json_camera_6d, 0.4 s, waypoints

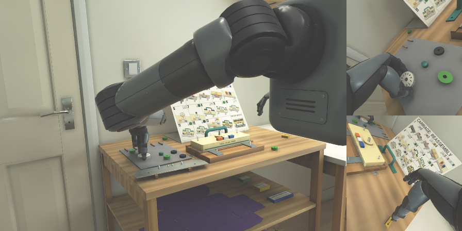R 462 -11 1247, 5 98 18, -87 -5 50, 96, tips 16 -9 123, 29 103 124, 6 103 125, -18 103 121. L -118 151 1061, 4 98 18, 18 17 -97, 43, tips 16 -13 123, 26 -74 125, 6 -73 124, -13 -40 61. Base. Camera 356, -4 -98 -18
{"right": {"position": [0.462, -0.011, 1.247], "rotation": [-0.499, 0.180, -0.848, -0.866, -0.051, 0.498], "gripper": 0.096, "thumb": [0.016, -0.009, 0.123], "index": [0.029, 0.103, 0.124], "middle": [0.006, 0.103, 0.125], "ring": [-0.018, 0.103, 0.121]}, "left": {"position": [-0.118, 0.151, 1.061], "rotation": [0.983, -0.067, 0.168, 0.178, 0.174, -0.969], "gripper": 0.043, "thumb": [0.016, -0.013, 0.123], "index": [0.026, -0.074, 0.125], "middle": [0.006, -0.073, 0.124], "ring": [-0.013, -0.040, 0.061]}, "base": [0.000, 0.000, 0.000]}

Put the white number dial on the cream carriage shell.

{"right": {"position": [0.462, -0.011, 1.247], "rotation": [-0.499, 0.179, -0.848, -0.866, -0.050, 0.498], "gripper": 0.095, "thumb": [0.016, -0.009, 0.123], "index": [0.029, 0.103, 0.124], "middle": [0.006, 0.103, 0.124], "ring": [-0.017, 0.104, 0.121]}, "left": {"position": [-0.117, 0.140, 1.060], "rotation": [0.985, -0.066, 0.160, 0.169, 0.175, -0.970], "gripper": 0.028, "thumb": [0.017, -0.024, 0.122], "index": [0.026, -0.070, 0.124], "middle": [0.006, -0.069, 0.123], "ring": [-0.013, -0.041, 0.057]}, "base": [0.000, 0.000, 0.000]}
